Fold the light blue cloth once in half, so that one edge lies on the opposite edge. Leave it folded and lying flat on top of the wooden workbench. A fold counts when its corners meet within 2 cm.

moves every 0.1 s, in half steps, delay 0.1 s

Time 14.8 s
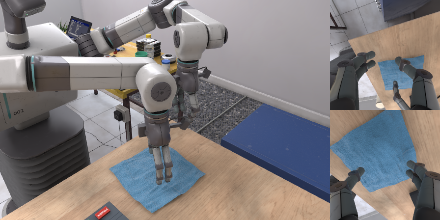C533 R492630376500600500534500406090t500447646i512553646m488554647e396561366 L514619414500600501550501414044t500532646i512470647m488470647e497561507

R460490479500468500500i500487500m500488500 L483526440499484498500
R458492476500468500500t500504500i500487500m500488500 L482526438498482501500
R458494476500468500500t500505500i500488500m500488500 L481526436498482501500
R461496479501470502500t500507500i500489500m500488500e473500476 L483524440499484498500
R470496484501478502500t500508500i500495500m500494500 L487516458499488498500
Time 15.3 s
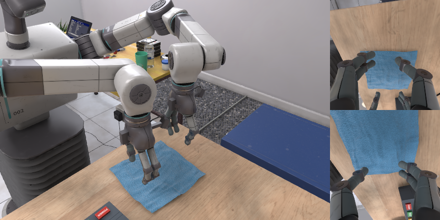C533 R482628369500600500561500421063t500455646i512534646m488536647e386559356 L510626397500600501563500423044t500532646i512470647m488470647e497563491

R479496491500486500500t500509500i500496500m500495500 L492510473
Rt500511500m500496500 L496502489498498501500
Rt500508499i500492499m500491499 L497498499500498500500
Rt500501500i500499500m500498500
R496498500t500502500i500499500m500499500
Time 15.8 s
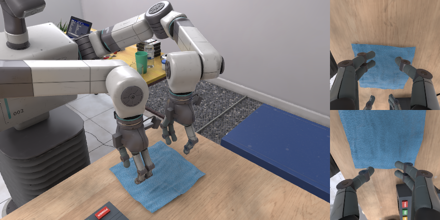C533 R480628368500600500566500425044t500467645i512528646m488528646e384558355 L509628394500600500566500425044t500532646i512470647m488470647e496564487

Ri500502500m500502500
R497500499 L496500500
R497512499i500501500 L496512501
R495526498 L496526501e503512490
R495536498 L498536501e503512490
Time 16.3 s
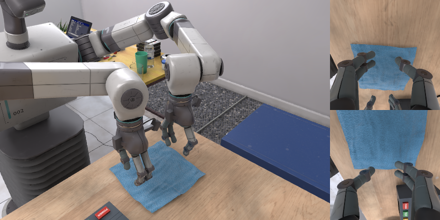C533 R479631368500600500565500424044t500469646i512529646m488530646e384560354 L509631394500600500566500425044t500532646i512470647m488470647e496565487

R495538498 L496538501
R496532500 L496530501
R496524500 L496524501
R496518501 L496518501
R496514501 L498514501
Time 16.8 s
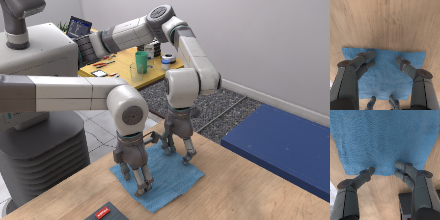C533 R479640368500600500565500424044t500469646i512529646m488530646e384563352 L509640394500600500566500425044t500532646i512470647m488470647e497567487

Re511502506
L498504501500498500500
R498506501
Rm500500501 L498502501500500500500t500499499
Ri500501501
R498504501 Lm500499500
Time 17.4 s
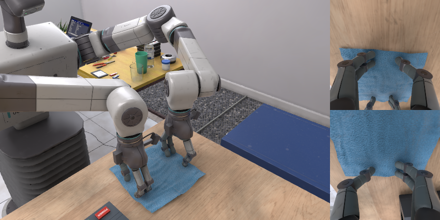C533 R479640368500600500565500424044t500469645i512529646m488530646e385562353 L509641394500600500566500425043t500531645i512471646m488470646e497567487

Rt500503500i500498500m500498500 Lt500498500i500502500m500502500
R496504500t500505500i500495500m500495500 L497500499t500496500i500504500m500505500
hold
Rt500505500i500495500m500496500 Lt500496500i500504500m500504500
Rt500505500i500495500m500496500 Lt500496500i500504500m500504500
Rt500505500m500496500 Lt500496500i500504500m500504500
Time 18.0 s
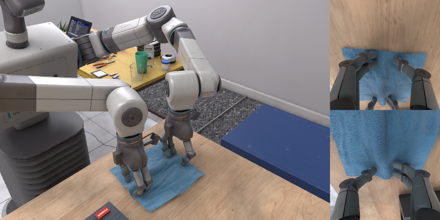C533 R479640367500600500565500424031t500475645i512523646m488524646e385562353 L509641394500600500567500425032t500525645i512475646m488476646e497567487

Rt500505500i500496500m500496500 Lt500496500i500504500m500504500
Rt500505500i500496500m500496500 Lt500496501i500504501m500504501
Rt500504500i500496500m500496500 Lt500496501i500504501m500504501
Rt500504500i500496500m500496500 Lt500496500i500504500m500504500
Rt500504500i500496500m500496500 Lt500495500i500505500m500505500
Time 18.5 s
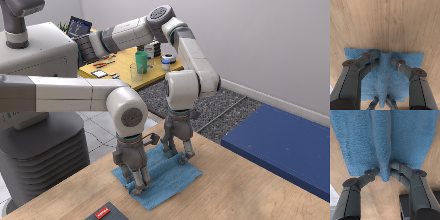C533 R479640367500600500565500424021t500481645i512518646m488519646e384562353 L509640394500600500566500425022t500520646i512480647m488481647e497567487

Rt500504501i500496501m500496501 Lt500494500i500505500m500505500
Rt500504501i500496501 Li500505500m500505500
Rt500504500i500496500m500496500 Lt500495500i500505500m500505500
Rt500502500i500499500m500498500 Lt500497500i500505500m500504500
Rt500504499i500497499m500497499 Lt500497499i500502499m500502499
